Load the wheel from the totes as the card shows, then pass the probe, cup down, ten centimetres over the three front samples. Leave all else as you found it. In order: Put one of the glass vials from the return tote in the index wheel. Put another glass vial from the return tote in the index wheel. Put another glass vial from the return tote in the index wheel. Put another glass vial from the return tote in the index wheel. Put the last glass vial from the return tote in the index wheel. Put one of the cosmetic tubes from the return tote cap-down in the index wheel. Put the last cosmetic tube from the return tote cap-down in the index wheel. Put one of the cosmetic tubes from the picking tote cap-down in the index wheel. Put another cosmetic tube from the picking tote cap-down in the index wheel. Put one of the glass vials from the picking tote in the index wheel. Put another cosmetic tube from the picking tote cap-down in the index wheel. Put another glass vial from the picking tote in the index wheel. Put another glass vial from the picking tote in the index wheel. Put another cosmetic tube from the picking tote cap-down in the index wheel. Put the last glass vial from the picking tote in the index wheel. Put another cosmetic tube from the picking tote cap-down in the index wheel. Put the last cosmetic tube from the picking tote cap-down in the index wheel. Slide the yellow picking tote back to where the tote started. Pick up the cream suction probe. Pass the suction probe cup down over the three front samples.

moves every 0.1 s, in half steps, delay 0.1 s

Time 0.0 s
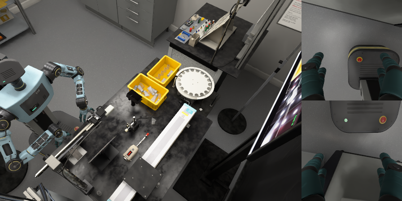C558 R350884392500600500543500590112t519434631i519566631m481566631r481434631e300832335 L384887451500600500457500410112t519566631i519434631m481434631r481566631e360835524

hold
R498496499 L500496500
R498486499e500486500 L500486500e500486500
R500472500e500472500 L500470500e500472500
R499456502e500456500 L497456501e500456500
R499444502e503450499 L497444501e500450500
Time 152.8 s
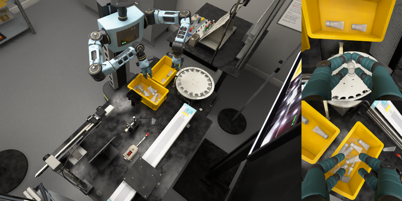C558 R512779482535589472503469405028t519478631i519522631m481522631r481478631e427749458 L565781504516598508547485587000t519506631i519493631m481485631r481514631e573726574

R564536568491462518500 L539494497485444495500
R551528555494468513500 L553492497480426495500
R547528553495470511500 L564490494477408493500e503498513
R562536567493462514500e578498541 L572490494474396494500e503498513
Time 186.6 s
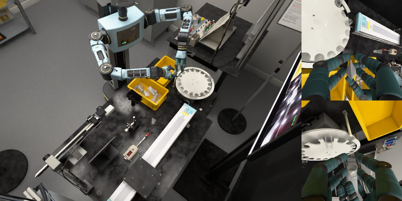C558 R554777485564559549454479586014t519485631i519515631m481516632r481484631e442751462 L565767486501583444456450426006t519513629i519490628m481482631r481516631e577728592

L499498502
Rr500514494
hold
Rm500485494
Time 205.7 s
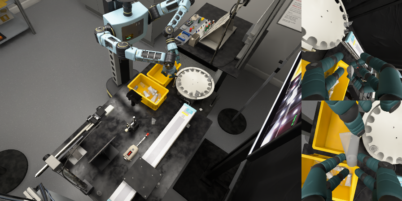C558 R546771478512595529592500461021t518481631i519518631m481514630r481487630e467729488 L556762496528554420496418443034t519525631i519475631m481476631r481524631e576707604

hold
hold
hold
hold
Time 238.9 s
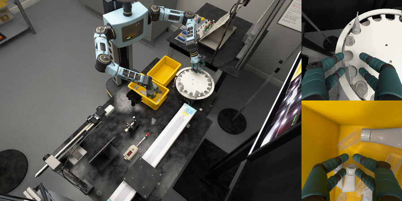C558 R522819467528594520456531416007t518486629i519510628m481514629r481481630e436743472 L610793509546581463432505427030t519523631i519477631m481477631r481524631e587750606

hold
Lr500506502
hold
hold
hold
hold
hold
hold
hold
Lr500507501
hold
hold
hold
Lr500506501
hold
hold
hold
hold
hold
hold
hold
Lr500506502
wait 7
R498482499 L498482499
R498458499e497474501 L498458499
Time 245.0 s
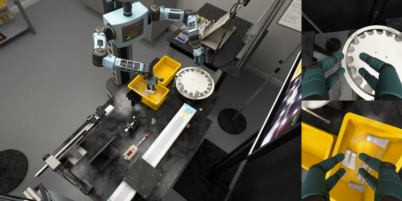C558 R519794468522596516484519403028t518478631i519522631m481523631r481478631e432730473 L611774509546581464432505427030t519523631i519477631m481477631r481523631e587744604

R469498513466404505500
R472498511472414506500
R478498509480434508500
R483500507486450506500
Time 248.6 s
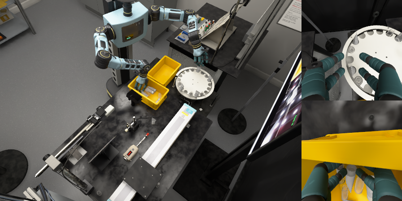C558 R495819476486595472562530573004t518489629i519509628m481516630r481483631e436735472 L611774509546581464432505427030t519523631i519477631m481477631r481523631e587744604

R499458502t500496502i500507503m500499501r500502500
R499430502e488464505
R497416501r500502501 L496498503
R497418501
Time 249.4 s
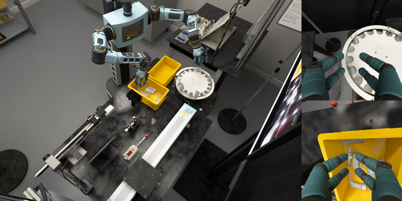C558 R495801476486595473562530573014t518485631i519515631m481515631r481485631e432726474 L610774509546581464432505427030t519523631i519477631m481477631r481523631e587744604

R497498501
hold
Rt500494500i500506500m500506500r500494500
Rt500492500i500507500m500507500r500493500
hold
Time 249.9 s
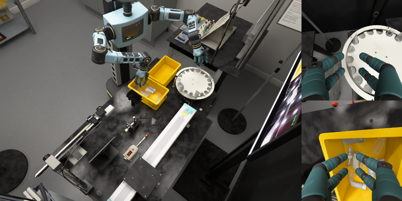C558 R495801476486595472562530573019t518483631i519518631m481517631r481483631e432726474 L610774509546581464432505427030t519523631i519477631m481477631r481523631e587744604

Rt500497500
R499498502
R499486502
R497472501
R497464501
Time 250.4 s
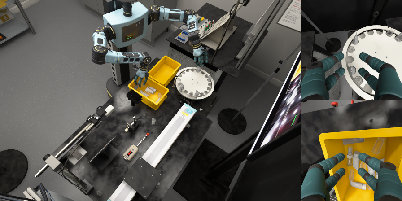C558 R496800476486595472562530573028t518478631i519522631m481522631r481478631e431725474 L610774509546581464432505427030t519523631i519477631m481477631r481523631e587744604

R497464501
R497476501
hold
R499496502
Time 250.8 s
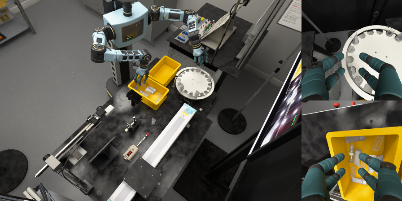C558 R495795476486595472562530573028t518478631i519522631m481522631r481478631e430724474 L610774509546581464432505427030t519523631i519477631m481477631r481523631e587744604

hold
hold
Rt500494500i500506500m500506500r500494500
Rt500482500i500518500m500518500r500482500
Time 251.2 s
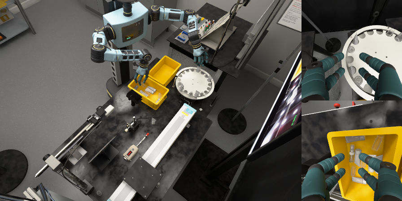C558 R496794476486595472562530573029t518478631i519522631m481522631r481478631e431724474 L610774509546581464432505427030t519523631i519477631m481477631r481523631e587744604

Rt500471500i500529500m500529500r500471500
Rt500465500i500536500m500537500r500464500
Rt500473499i500530499m500530499r500470499
Rt500484499i500519499
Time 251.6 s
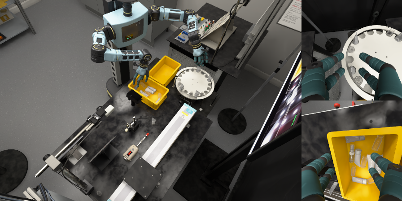C558 R496794476486595472562530573092t518445632i519553632m481553633r481447633e431724474 L610774509546581464432505427030t519523631i519477631m481477631r481523631e587744604

hold
hold
R498498499500504500500
R509492491500516496500m500501500
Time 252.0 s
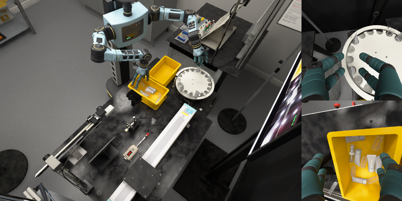C558 R496794476486595472562530573112t518434631i519566631m481565631r481435631e431724474 L610774509546581464432505427030t519523631i519477631m481477631r481523631e587744604

R524484483500534491500e518492505
R541474471502558483500
R552468463502576479500
R547470463504578479500
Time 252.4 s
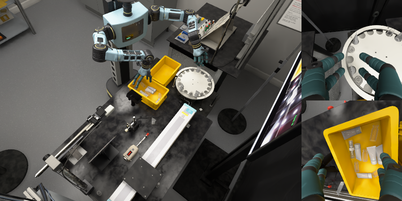C558 R500791473486596477579525556112t518434631i519566631m481566631r481434631e433723475 L610774509546581464432505427030t519523631i519477631m481477631r481523631e587744604

R538478470502570483500
R524486479502554487500
R516492486501546489500
R514496485501550489500e514500503
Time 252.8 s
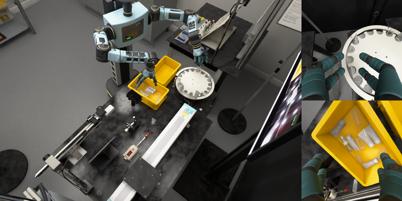C558 R508788468487598485597516517112t518434631i519566631m481566631r481434631e438724476 L610774509546581464432505427030t519523631i519477631m481477631r481523631e587744604

R515498483502560487500e516500504
R513500484501560489500
R506504487502552492500
R503506490501546494500
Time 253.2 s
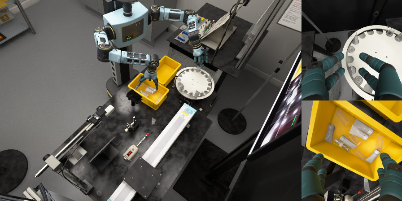C558 R510788465488599489598510486112t518434631i519566631m481566631r481434631e440724476 L611774509546581464432505427030t519523631i519477631m481477631r481523631e587744604

R499510493504548493500
R496514494504558493500
R492518494504564493500
R489520495503556495500e497506496
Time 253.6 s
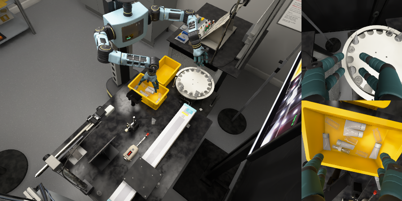C558 R510790464489599495590507456112t518434631i519566631m481566631r481434631e440725476 L610774509546581464432505427030t519523631i519477631m481477631r481523631e587744604

R491520496504544497500
R490530497504538497500
R489548499503538499500
R489564499501532498500
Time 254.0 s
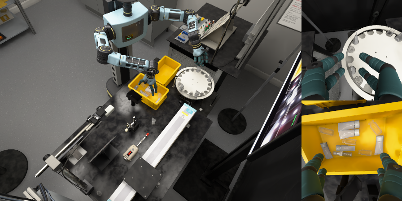C558 R509796463490600500571507430112t518434631i519566631m481566631r481434631e439728474 L610774509546581464432505427030t519523631i519477631m481477631r481523631e587744604

R493574501501520498500
R496574500
R496572503
R497566501e512524499
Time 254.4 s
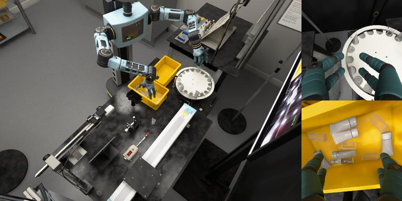C558 R508807463491600502565507424112t518434631i519566631m481566631r481434631e439732474 L610774509546581464432505427030t519523631i519477631m481477631r481523631e587744604

R500558504
R507536517
R515516532
R519504543
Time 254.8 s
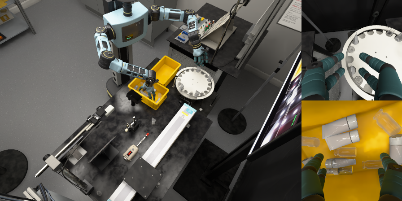C558 R509816465491600502565507424112t518434631i519566631m481567631r481434631e442736474 L610774509546581464432505427030t519523631i519477631m481477631r481523631e587744604

R520496544t500506500i500494500m500493500r500506500
R513474531t500512500i500488500m500487500r500512500
R507448517t500512500i500488500r500512500
R500416504t500511500i500489500m500488500r500511500
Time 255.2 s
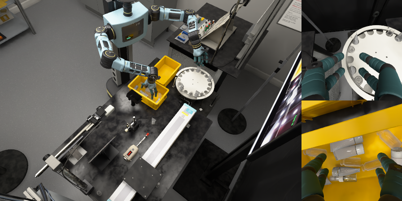C558 R512814471491600501565507424100t518443631i519559632m481559631r481442632e444736474 L611774509546581464432505427030t519523631i519477631m481477631r481523631e587744604

R498396499500502500500t500512500i500489500m500488500r500511500e490454506
R499396497499508497500t500512500i500489500m500488500r500511500e487454507
R502408496495514493500t500511500i500489500m500488500r500511500e487456507
R506428492489530486500t500511500i500489500m500488500r500511500
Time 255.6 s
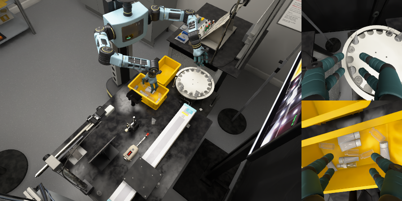C558 R513798470493600501563505423073t518457631i519546632m481545631r481454631e442729475 L610774509546581464432505427030t519523631i519477631m481477631r481523631e587744604

R510444485481546479500t500512500i500489500m500488500r500511500
R513458479479560471500t500512500i500489500m500488500r500511500
R513468478477562466500t500512500i500489500m500488500r500512500
R512478481481552470500t500505500i500488500m500489500r500512500
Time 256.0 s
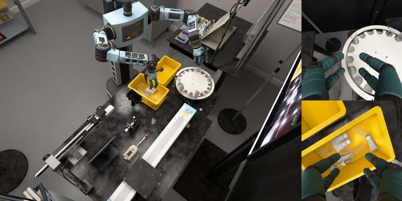C558 R515788467505599490539489409047t518471631i519534632m481532631r481466632e437723476 L610774509546581464432505427030t519523631i519477631m481477631r481523631e587744604

R509488487488540476500t500505500i500494500m500495500r500506500
R509494487490540475500i500494500m500495500r500506500e487490503
R513498484489546468500t500504499i500495499m500496499r500505499
R511500483490546466500t500507498i500490497m500490497r500510497
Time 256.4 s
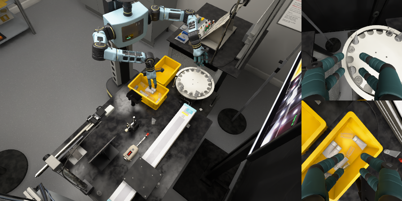C558 R518786464517596479510477403032t518477631i519525632m481524631r481475632e433721476 L610774509546581464432505427030t519523631i519477631m481477631r481523631e587744604

R510500485492542467500t501500500i500498500m500499500r500501500
R507506486495538470500t500498500r500499500
R509510487494538468500t500497501i500503501
R512522481497546458500
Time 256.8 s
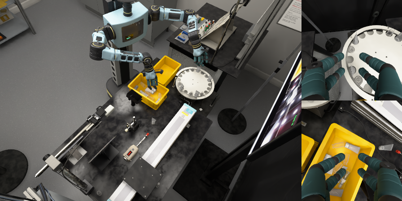C558 R520786461528591469480474406027t519478631i519521631m481521631r481479631e430720476 L610774509546581464432505427030t519523631i519477631m481477631r481523631e587744604

R515530479497554447500
R514534480499552448500e494526490
R512528486499542457500e496532489
R506518492498524472500
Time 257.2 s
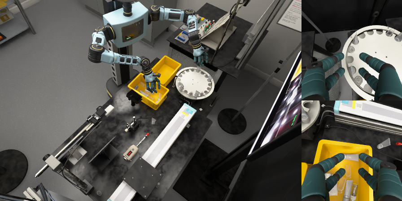C558 R523791457541580457446483417029t519478631i519523631m481522631r481478631e427724474 L610774509546581464432505427030t519523631i519477631m481477631r481523631e587744604

hold
hold
hold
hold
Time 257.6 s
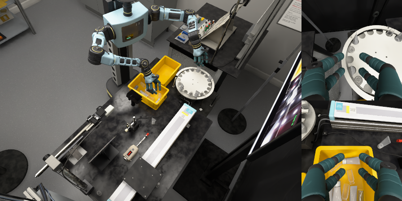C558 R524793456545576453439488422029t519478631i519523631m481522631r481478631e427727473 L610774509546581464432505427030t519523631i519477631m481477631r481523631e587744604

R497500501507488513500t500502499i500497499m500497499r500502499
R496502503514476525500t500505499i500492498m500492498r500507498
R496508503519470530500t500501500i500498500m500498500r500501500
R498518504516472526500t500503499i500494499m500495499r500505499
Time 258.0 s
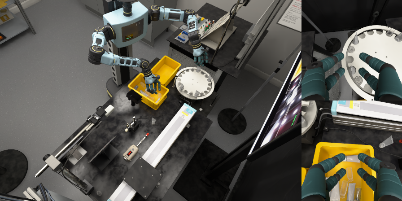C558 R523793456541582461447487416022t519481630i519519630m481518630r481481630e427726473 L610774509546581464432505427030t519523631i519477631m481477631r481523631e587744604

R498546504512480517500t500500501i500500501m500500501r500499501
R498576504t500503499i500495499m500495499r500504499
R496598503t500500501i500499500m500499500r500500501e523538494
R497602501t500504499i500494498m500494498r500506499
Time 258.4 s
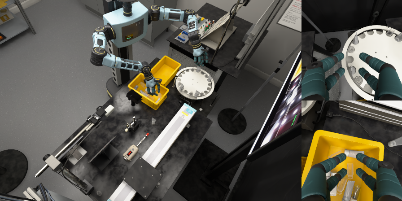C558 R524803457536588471458488410018t519482630i519516630m481516630r481483630e430729473 L610774509546581464432505427030t519523631i519477631m481477631r481523631e587744604

R496588503t500500501i500499500m500499500r500500501
R496568503t500504499i500494499m500495499r500505499
R496540503t500503501i500499502m500499502r500502501
Rt500504501i500498502m500503502r500503501
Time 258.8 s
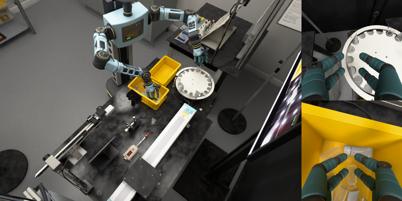C558 R523817457537588470458487410010t519485630i519512630m481515630r481486630e434736472 L610773509546581464432505427030t519523631i519477631m481477631r481523631e587744604

Rt500503501i500498501m500502501r500497501
Rt500505500i500496500
Rt500506500i500495500
Rt500506500i500495500r500497501
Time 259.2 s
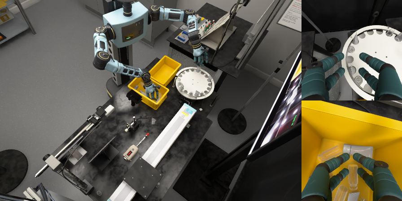C558 R523818457536588471458488410002t519490631i519509631m481519632r481486630e434737472 L610774509546581464432505427030t519523631i519477631m481477631r481523631e587744604

Rt500505500i500495500
Rt500502498i500497498m500493498r500502500
Rt500504497i500493496m500488496r500507498
Rt500501498i500497498m500493498r500503500
hold
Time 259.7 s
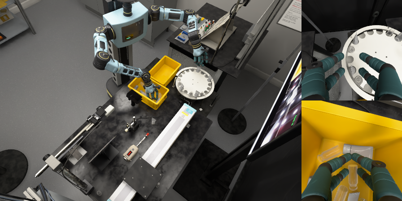C558 R523818457537588471458488410000t519493631i519506631m481518631r481486630e434737472 L610774509546581464432505427030t519523631i519477631m481477631r481523631e587744604

hold
hold
R500480500r500502499
R500456500
R500426500r500503499e487462504
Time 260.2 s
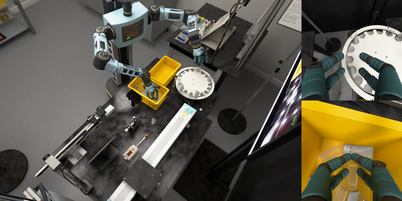C558 R523817457537588471458488410000t519493630i519506630m481518631r481485631e434736472 L610774509546581464432505427030t519523631i519477631m481477631r481523631e587744604

R496410503
R497412501
R497428501
R499456502
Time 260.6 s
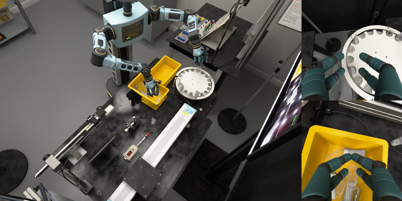C558 R523803457537588470458488410000t519493630i519506630m481517631r481485631e431730473 L610773509546581464432505427030t519523631i519477631m481477631r481523631e587744604

hold
hold
hold
R497498501
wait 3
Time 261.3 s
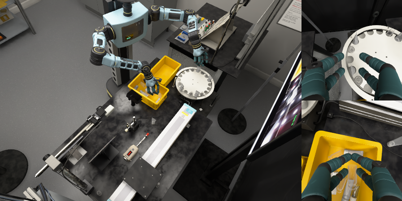C558 R523799457537588471458488410000t519493630i519506630m481517631r481485631e429728473 L610774509546581464432505427030t519523631i519477631m481477631r481523631e587744604

R501476503503502499500 L479492496495500497500
R503454504508504497500 L457482492489502495500
R510440507522514496500 L424470482480504490500e499494497
R517440511537524494500 L400462477476506486500e499492493
R526444515551534492500 L380454471471508483500e498494481
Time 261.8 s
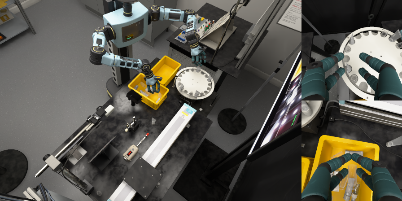C558 R524793457537589474455493411000t519493630i519506630m481517631r481485631e429727473 L605771507548578459432503427030t519523631i519477631m481477631r481523631e587744605

R529448517558538491500 L370452468471510483500t500499500i500501500m500501500e496492469
R528458516552534495500 L367450467468510484500t500496499i500506499m500506499r500494499
R521468515542528497500 L367452467468510484500t500499500i500501500m500501500r500499500e490514439
R520468514540526500500e514504503 L367450467466510483500t500497499i500505499m500505499r500495499e482542419
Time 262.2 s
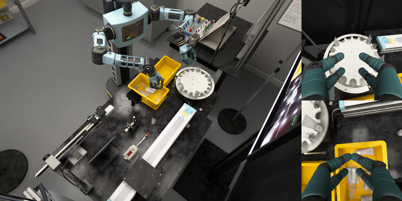C558 R529784461537593497436523427000t519493630i519506630m481517631r481485631e434728474 L580762501553561442428497431026t519521631i519479631m481479631r481521631e586743598

R521466515544530502500e536502505 L366450468466510483500t500501500i500499500m500498500r500501500e471566402
R522466513545530505500 L366452468466508483500e453578389
R522470513542528505500 L369452467469508482500i500498501r500502501e440584387
R521470513539526506500 L375454468469508482500e427574392
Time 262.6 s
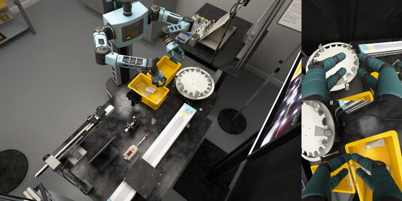C558 R533778463537592515424539447000t519493630i519506630m481517631r481485631e439728475 L557753495555543428423491436026t519521631i519479630m481479631r481521630e579754580

R520470514538526508500 L385458471471508483500e423568408
R523464516546532514500 L409474472475506487500e431556432
R530456520557538520500 L437492470482504491500e444552456
R532458521555536521500 L469512469487502494500e461548480
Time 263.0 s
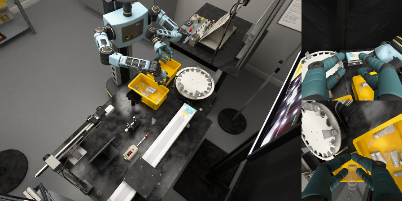C558 R537773465536589529416544468000t519493630i519506630m481517631r481485631e445729476 L540746489555527421420489441027t519521631i519478631m481478631r481522631e570763568

R527466518546528516500 L493524470494502495500e473546495
R515480514526516511500 L501522480e487532503
L502510492e494518504
hold
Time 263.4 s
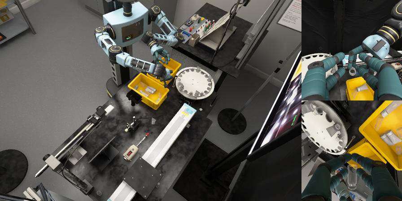C558 R541767468533581548408540497000t519493630i519506630m481517631r481485631e457731481 L536749484555522419419488442027t519521631i519478631m481478631r481522631e564770565

R496498503500500500500
L499500502
hold
hold
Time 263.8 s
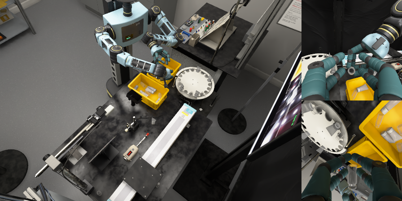C558 R541766469533581549408539498000t519493630i519506630m481517631r481485631e458731481 L536749484554521419419488443027t519521631i519478631m481478631r481522631e564771566

hold
hold
L500500504
hold
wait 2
